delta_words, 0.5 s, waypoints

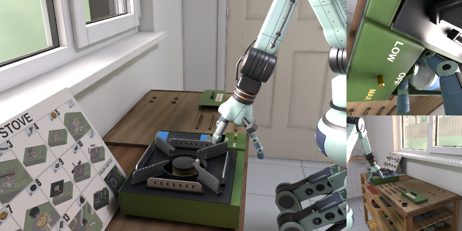R 124 439 871, -34 94 8, -91 -35 23, 94, tips 0 -112 126, 25 11 152, -24 11 149. Base. Camera 497, -1 37 93, 100 3 0

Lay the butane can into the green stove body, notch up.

R left 1 up 2 tipaway 0 close 16t500500500i483493495m515494497 B500500500
